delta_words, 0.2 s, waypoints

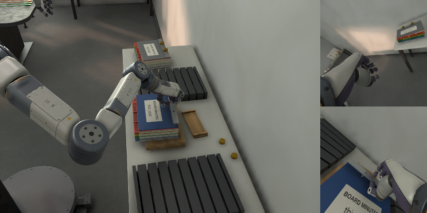R 53 707 829, 19 98 0, 96 -19 21, 7, tips 18 31 107, 18 61 109, 6 45 63, -10 43 56, -22 42 51. L -545 535 1319, 12 98 13, -67 17 -73, 10, tips 15 -35 124, 21 -59 126, 4 -60 125, -12 -60 121, -28 -62 109. Base. Camera 818, 0 65 76, 100 0 0

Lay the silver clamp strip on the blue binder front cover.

R left 2 down 1 ccw 2 tipright 2 close 7t500504497i502490495m500500501r500500500l501499501 L right 0 tipaway 0 open 1t500500500i500500500m500500500r500500500l500500500 B500500500
